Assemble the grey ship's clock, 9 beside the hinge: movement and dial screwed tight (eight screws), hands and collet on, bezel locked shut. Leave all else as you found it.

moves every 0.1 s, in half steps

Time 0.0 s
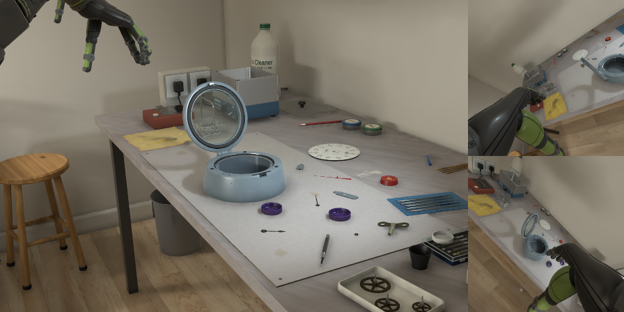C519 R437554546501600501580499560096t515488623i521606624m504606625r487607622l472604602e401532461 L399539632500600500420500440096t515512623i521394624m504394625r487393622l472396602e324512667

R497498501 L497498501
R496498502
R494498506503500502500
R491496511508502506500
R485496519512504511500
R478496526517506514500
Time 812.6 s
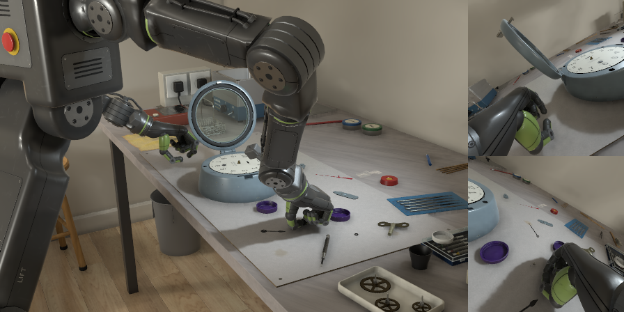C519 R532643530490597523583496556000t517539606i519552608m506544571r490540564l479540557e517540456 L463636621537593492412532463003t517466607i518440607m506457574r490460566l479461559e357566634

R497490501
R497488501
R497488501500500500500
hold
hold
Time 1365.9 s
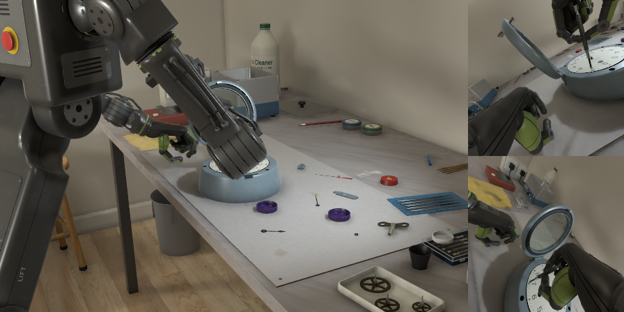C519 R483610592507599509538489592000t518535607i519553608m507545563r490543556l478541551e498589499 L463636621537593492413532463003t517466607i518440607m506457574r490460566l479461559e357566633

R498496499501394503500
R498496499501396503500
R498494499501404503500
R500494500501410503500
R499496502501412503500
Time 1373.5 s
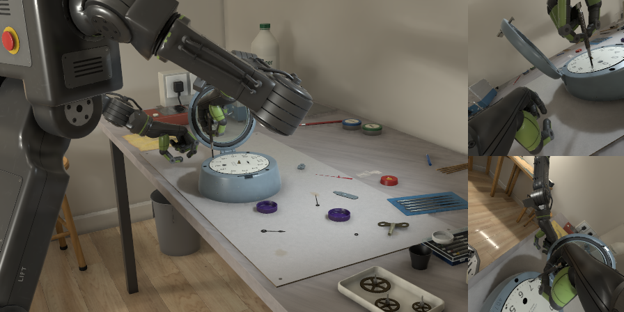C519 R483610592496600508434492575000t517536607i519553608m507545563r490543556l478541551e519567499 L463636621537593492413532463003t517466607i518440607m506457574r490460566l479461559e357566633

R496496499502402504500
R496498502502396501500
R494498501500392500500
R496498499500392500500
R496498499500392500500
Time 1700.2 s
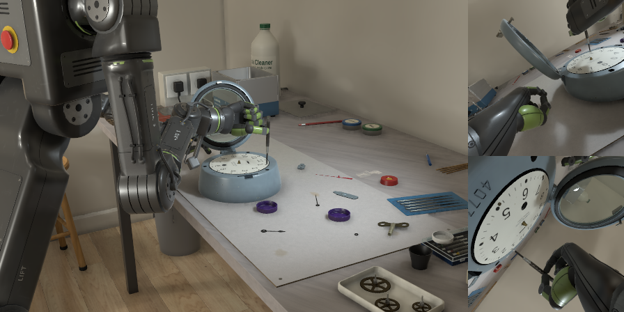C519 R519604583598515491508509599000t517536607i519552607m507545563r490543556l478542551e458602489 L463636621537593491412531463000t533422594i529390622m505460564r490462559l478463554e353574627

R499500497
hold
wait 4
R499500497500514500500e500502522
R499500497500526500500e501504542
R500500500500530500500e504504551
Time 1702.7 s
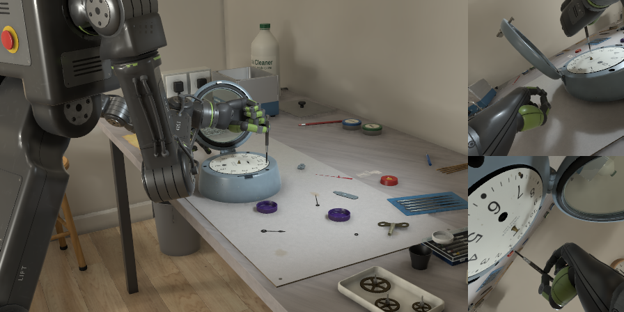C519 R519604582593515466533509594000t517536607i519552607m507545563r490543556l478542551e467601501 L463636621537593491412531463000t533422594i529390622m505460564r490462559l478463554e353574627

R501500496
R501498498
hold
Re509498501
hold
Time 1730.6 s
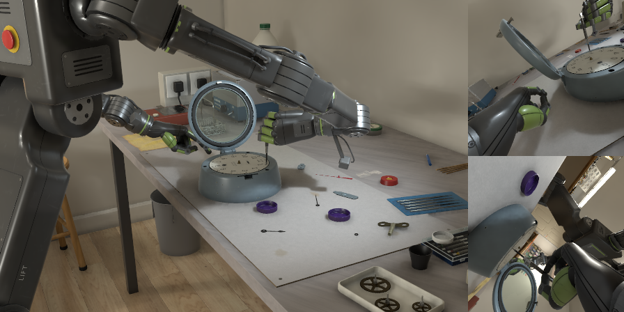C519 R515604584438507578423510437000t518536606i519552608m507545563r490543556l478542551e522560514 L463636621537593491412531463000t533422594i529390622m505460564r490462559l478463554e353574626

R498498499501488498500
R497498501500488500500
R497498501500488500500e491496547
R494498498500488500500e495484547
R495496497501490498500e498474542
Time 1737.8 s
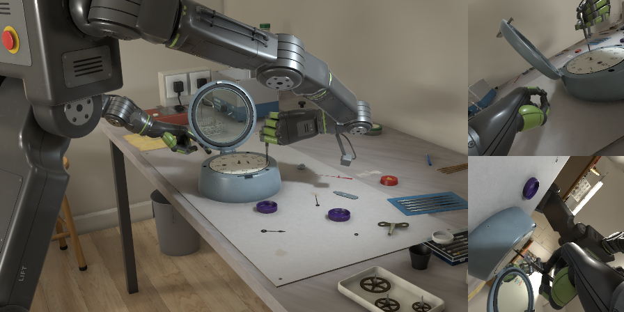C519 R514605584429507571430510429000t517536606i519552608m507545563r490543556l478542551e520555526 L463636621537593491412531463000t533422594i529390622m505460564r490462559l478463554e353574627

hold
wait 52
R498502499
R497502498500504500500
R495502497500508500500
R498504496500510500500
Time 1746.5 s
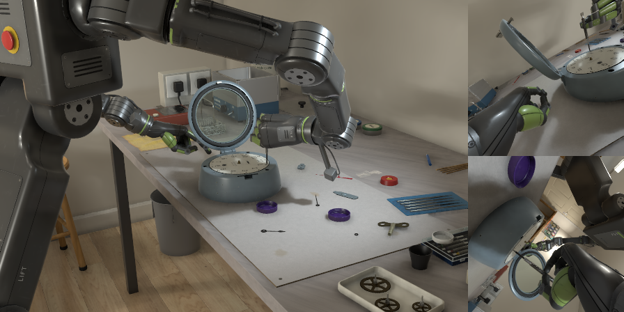C519 R515605584472507596405511472000t517536607i519552607m507545563r490543556l478542551e528546496 L463636621537593491412531463000t533422594i529390622m505460564r490462559l478463554e353574627

hold
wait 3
R497504498500512500500
R497504498500524500500
R495504497500528500500
R495504497500528500500
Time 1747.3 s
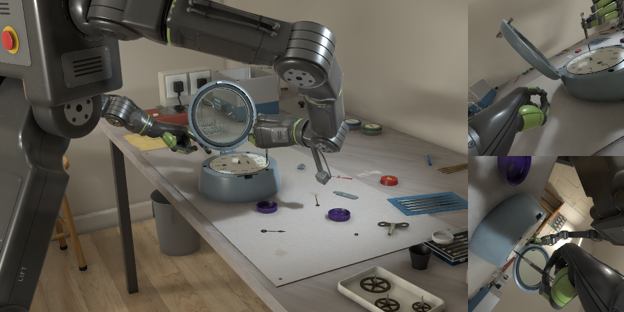C519 R515605584488506599401511487000t517536607i519552607m507545563r490543556l478542551e528545490 L463635621537593491412531463000t533422594i529390622m505460564r490462559l478463554e353574627

R496504499498528499500
R496504499498528499500
R496504499500528500500
R496504499500528500500
R497504498500518500500
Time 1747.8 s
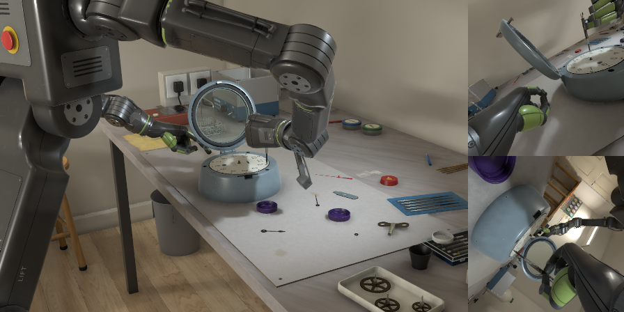C519 R515605585512507599401511512000t517536607i519552607m507545563r490543556l478542551e526545481 L463636621537593491412531463000t533422594i529390622m505460564r490462559l478463554e353574627

R498504496
hold
hold
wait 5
Rt505513494i504486488
hold
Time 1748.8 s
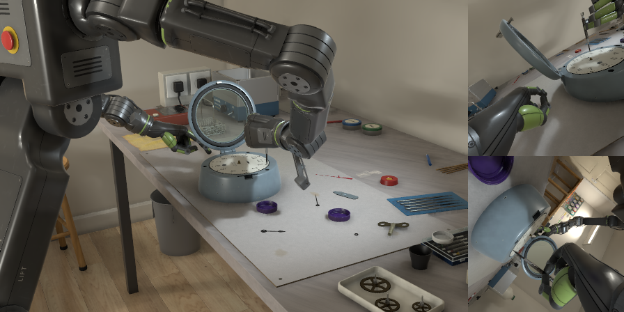C519 R515605585513506599401511513000t518536607i519552607m507545563r490543556l478542551e526546480 L463636621537593491412531463000t533422594i529390622m505460564r490462559l478463554e353574627

hold
hold
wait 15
Rt502513493
hold
hold
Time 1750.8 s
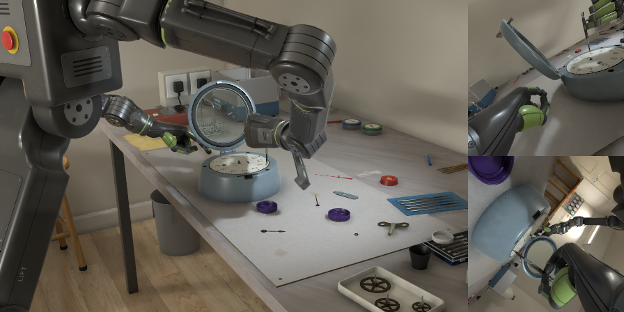C519 R515605585513506599401511513000t518536606i519552607m507545563r490543556l478542551e526546480 L463636621537593491412531463000t533422594i529390622m505460564r490462559l478463554e353574627

hold
hold
hold
R498504499500512500500
R497504501500524500500
R496504499500528500500e492508480
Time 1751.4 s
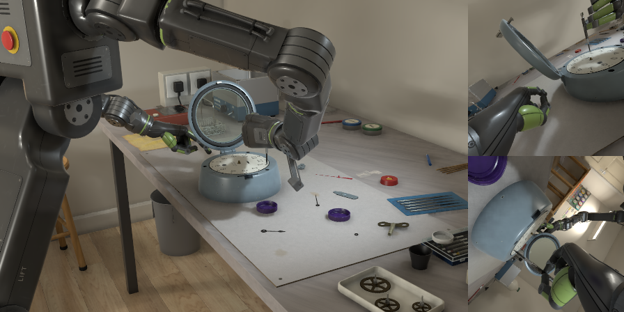C519 R515605585524506597403511523000t518536606i519552607m507545563r490543556l478542551e525546478 L463636621537593491412531463000t533422594i529390622m505460564r490462559l478463554e353574627

R494504498500528500500
R496504499500530500500
R497504501500530500500
R497504501497530501500
R496504499497526501500
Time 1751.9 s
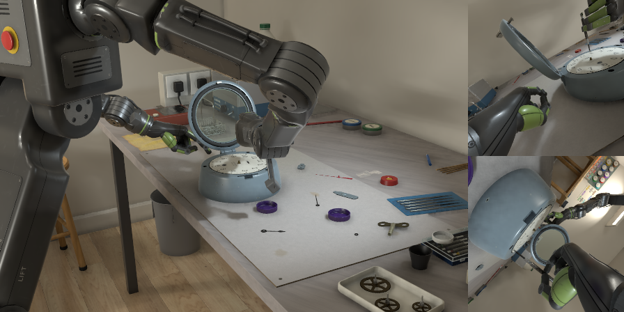C519 R516605585548507587413511548000t518536606i519552607m507545563r490543556l478542551e522551473 L463636621537593491412531463000t533422594i529390622m505460564r490462559l478463554e353574627

R495506497500516500500
hold
hold
hold
hold
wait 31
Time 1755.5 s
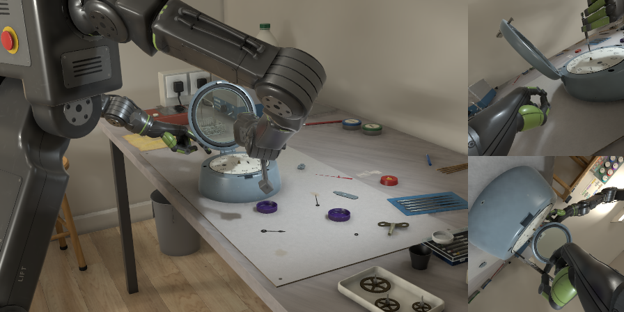C519 R516605585552506585415510551000t518536606i519552607m507545563r490543556l478542551e520553471 L463636621537593491412531463000t533422594i529390622m505460564r490462559l478463554e353574627

hold
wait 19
R499504497
R499502497500488500500
R502500497500476500500
R502496497497474501500
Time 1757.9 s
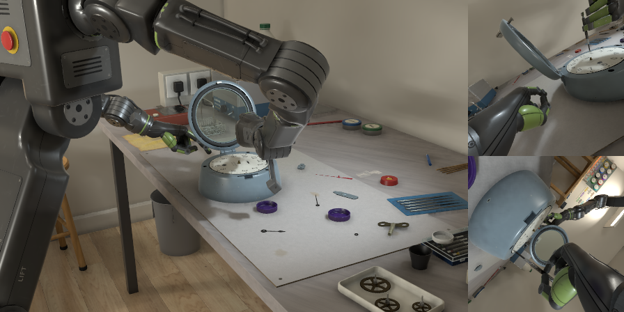C519 R516605585543506590410511542000t518536606i519552607m507545563r490543556l478542551e522551472 L463636621537593491412531463000t533422594i529390622m505460564r490462559l478463554e353574627

R499494497497478501500
R499488497500486500500
R498484499
hold
R497492501
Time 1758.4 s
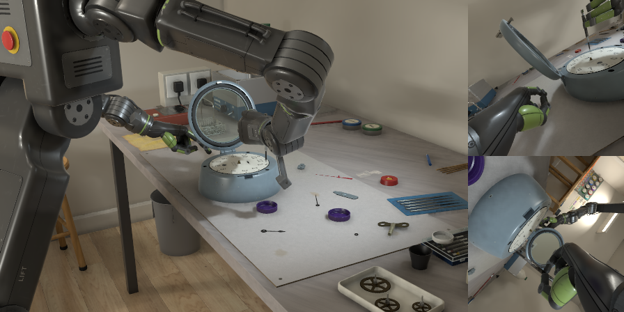C519 R515603584535507593407511534000t519536606i519552607m507545563r490543556l478542551e524547474 L463635621537593491412531463000t533422594i529390622m505460564r490462559l478463554e353574627

hold
hold
hold
hold
R482494502502480501500
R464490507502460501500t501513494
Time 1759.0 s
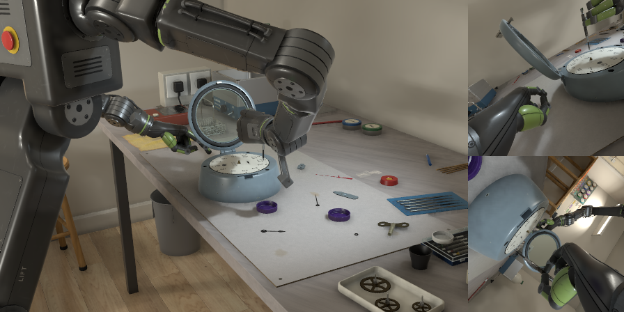C519 R513602585525506597404510525000t519536606i519552607m507545563r490543556l478542551e524546475 L463636621537593491412531463000t533422594i529390622m505460564r490462559l478463554e353574627

R458490508500454500500
R457494507498454499500e517486550
R457496507500452500500
R457496510500452500500
R458500508500452500500
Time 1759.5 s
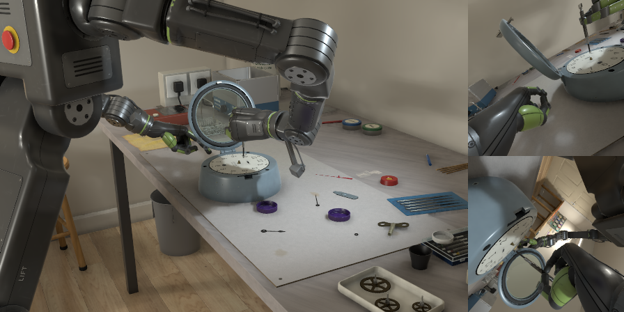C519 R500601588481507598402510481000t519536606i519552607m507545563r490543556l478542551e528544488 L463636621537593491412531463000t533422594i529390622m505460564r490462559l478463554e353574627

R458500508500454500500
R459498511500454500500
R459498511501454498500
R459500511501454498500
R457502510500452500500
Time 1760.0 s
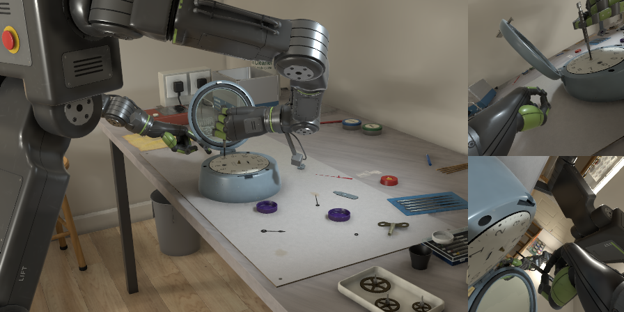C519 R488602590441506581420511441000t519536606i519552607m507545563r490543556l478542551e528546507 L463636621537593491412531463000t533422594i529390622m505460564r490462559l478463554e353574627

R459504511500454500500e481510593
R459508511500458500500
R474504507500474500500
R490500501500490500500
hold
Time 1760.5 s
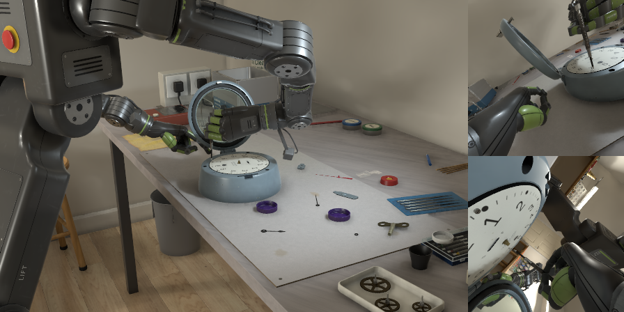C519 R481604591423506563438510422000t519536606i519552607m507545563r490543556l478542551e524548523 L463636621537593491412531463000t533422594i529390622m505460564r490462559l478463554e353574627

hold
hold
hold
hold
R500500500
hold
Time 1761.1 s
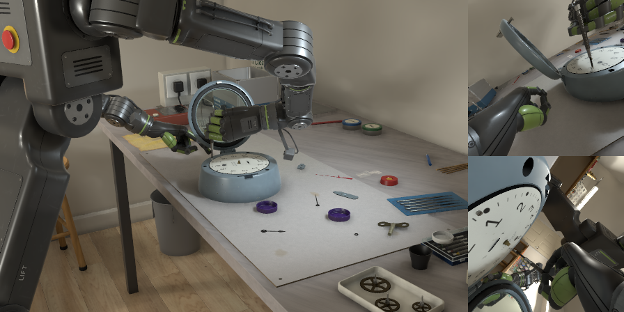C519 R481604591423506563438510423000t519536606i519552607m507545563r490543556l478542551e524548523 L463636621537593491412531463000t533422594i529390622m505460564r490462559l478463554e353574627

R498498499
hold
hold
Rt500513494
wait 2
R498500499500504500500
R497502501500506500500
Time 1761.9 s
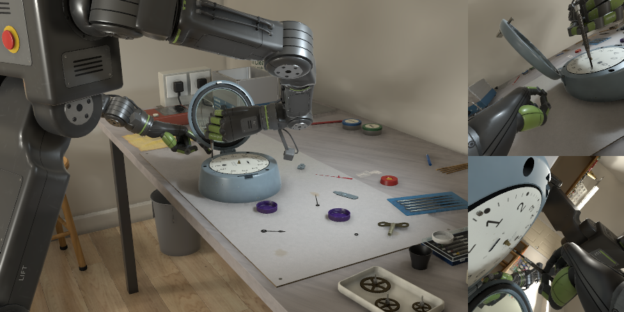C519 R481604591423506564437510423000t518536606i519552607m507545563r490543556l478542551e524549523 L463636621537593491412531463000t533422594i529390622m505460564r490462559l478463554e353574627

R496502499500506500500
hold
hold
R498500499
hold
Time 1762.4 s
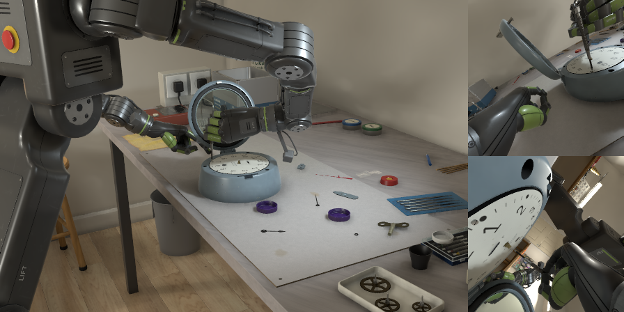C519 R481605591425506566435510425000t518536606i519552607m507545563r490543556l478542551e524549522 L463636621537593491412531463000t533422594i529390622m505460564r490462559l478463554e353574627

R498498499
hold
hold
hold
hold
hold
hold
hold
R499500497
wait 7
R497498501
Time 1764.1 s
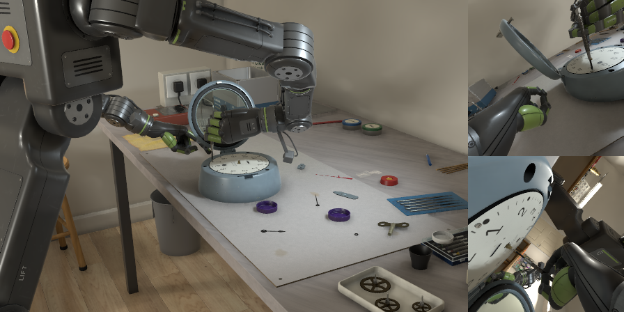C519 R481605591425506566435510425000t518536606i519552607m507545563r490543556l478542551e524549522 L463636621537593491412531463000t533422594i529390622m505460564r490462559l478463554e353574627

R497500501
hold
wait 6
R498500499500502500500
hold
R498498499500504500500
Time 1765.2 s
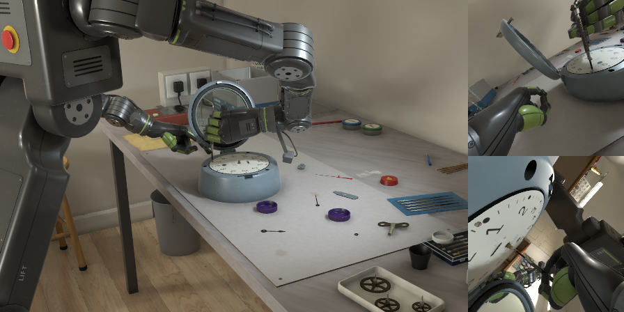C519 R481605592426506567434510426000t518536606i519552607m507545563r490543556l478542551e524549522 L463636621537593491412531463000t533422594i529390622m505460564r490462559l478463554e353574627

hold
hold
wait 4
Rt499512494i503485487
hold
hold
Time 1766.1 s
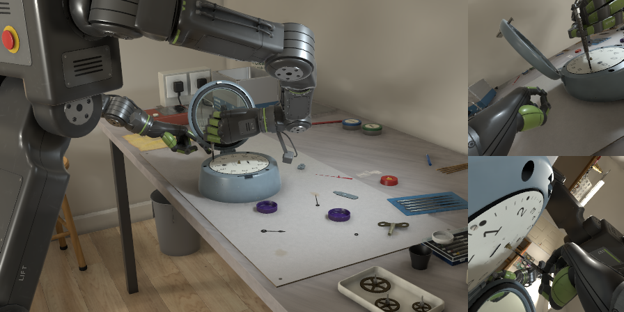C519 R481605592427506568433510426000t517536606i520552607m507545563r490543556l478542551e524549521 L463636621537593491412531463000t533422594i529390622m505460564r490462559l478463554e353574627

R500498500
hold
hold
hold
R498500499
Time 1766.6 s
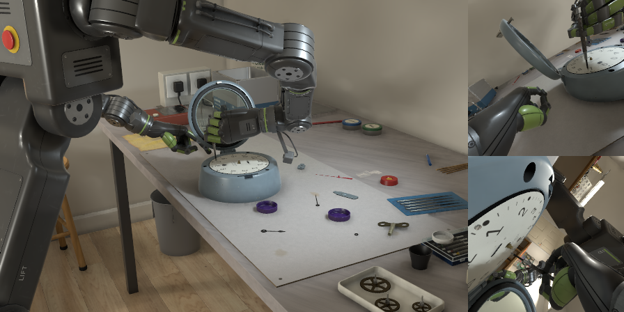C519 R481605592427506568433510426000t517536606i520552608m507545563r490543556l478542551e524549521 L463636621537593491412531463000t533422594i529390622m505460564r490462559l478463554e353574627

hold
hold
hold
hold
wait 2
R498494499
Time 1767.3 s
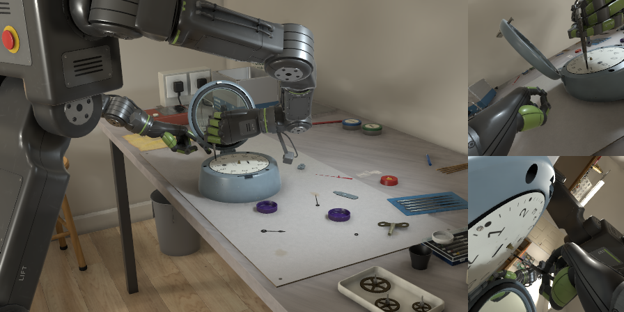C519 R481605592427506568433510426000t517536606i520552608m507545563r490543556l478542551e524549522 L463636621537593491412531463000t533422594i529390622m505460564r490462559l478463554e353574627

R498490499
R497492498493500503500
R495496497488500507500t502512495i503485487
R497498498491500506500
hold
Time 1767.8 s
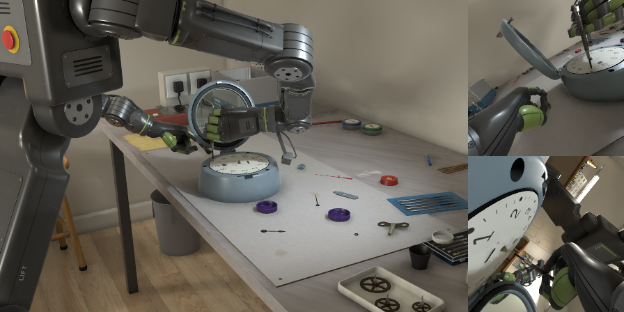C519 R481604592426508567433504426000t517536606i519552608m507545563r490543556l478542551e524549522 L463636621537593491412531463000t533422594i529390622m505460564r490462559l478463554e353574627

hold
hold
hold
hold
R498498496
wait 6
R497498501500498500500
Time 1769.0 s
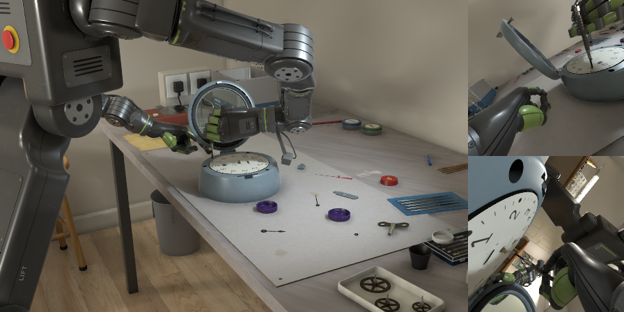C519 R481604591426507567433504426000t517536606i519552608m507545563r490543556l478542551e524550522 L463636621537593491412531463000t533422594i529390622m505460564r490462559l478463554e353574627

R496500499500496500500
R496500499
hold
hold
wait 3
R500500500
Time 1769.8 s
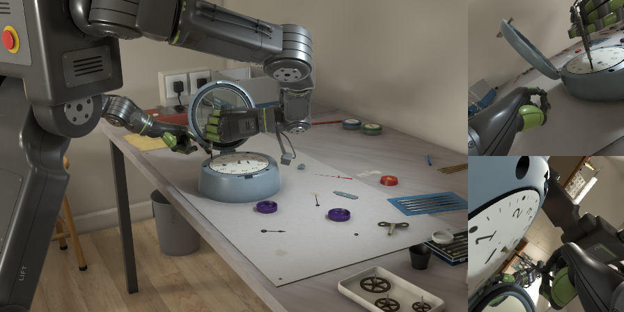C519 R480605592425507566434503425000t517536606i519552608m507545563r490543556l478542551e524550523 L463636621537593491412531463000t533422594i529390622m505460564r490462559l478463554e353574627

hold
hold
R498498499
hold
R498500499
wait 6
R498498496
hold
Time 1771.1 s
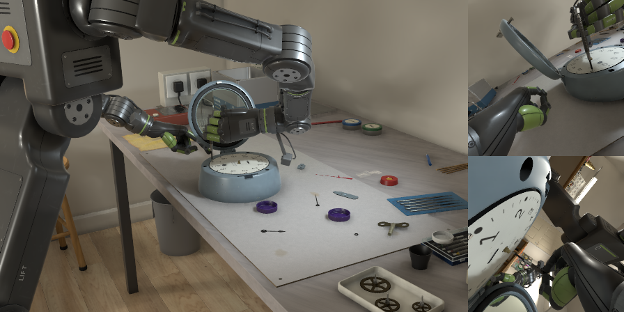C519 R480605592425508566434503425000t517536606i519552608m507545563r490543556l478542551e523550523 L463636621537593491412531463000t533422594i529390622m505460564r490462559l478463554e353574627

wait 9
R499498497
hold
hold
hold
hold
hold
Rt503512495i504485486
hold
hold
hold
hold
hold
hold
hold
R497498498
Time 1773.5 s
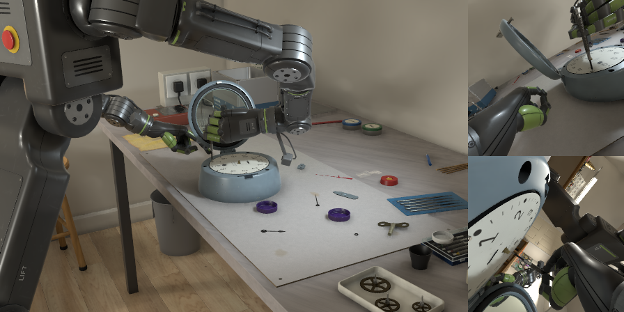C519 R480605591425508566434504425000t517536606i519552608m507545563r490543556l478542551e523550523 L463636621537593491412531463000t533422594i529390622m505460564r490462559l478463554e353574627

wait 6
R499500497
hold
R499500497500502500500
hold
R498502499500502500500
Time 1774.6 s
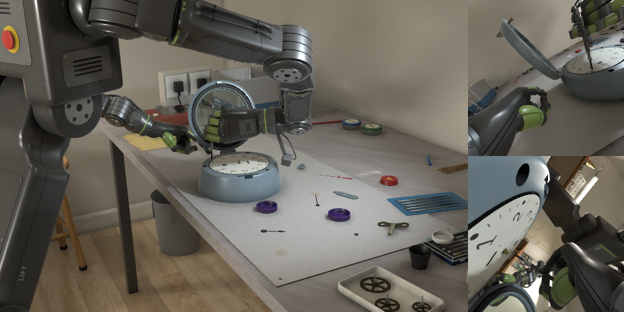C519 R480605591426507567433504425000t517536606i519552608m507545563r490543556l478542551e524550522 L463636621537593491412531463000t533422594i529390622m505460564r490462559l478463554e353574627

hold
R498502499498502499500
hold
hold
R498502496
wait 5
